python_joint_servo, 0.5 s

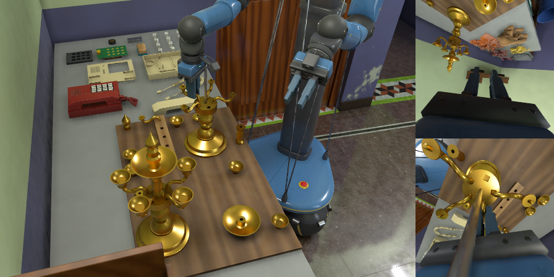R joints -8 25 76 0 -102 94, 580 -145 210, -1 0 -100, 100 7 -1, 10. L joints 0 6 113 0 -58 0, 643 215 365, 87 0 -50, 0 100 0, 26. Torso joints 833. Base. Camera 1438 486 955, -62 -42 -66, -56 83 0
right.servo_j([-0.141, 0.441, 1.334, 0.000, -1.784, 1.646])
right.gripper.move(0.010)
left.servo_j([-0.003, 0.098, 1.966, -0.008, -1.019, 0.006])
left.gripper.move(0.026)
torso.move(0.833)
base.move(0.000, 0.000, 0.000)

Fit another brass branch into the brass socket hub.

right.servo_j([-0.140, 0.443, 1.322, 0.001, -1.776, 1.646])
right.gripper.move(0.024)
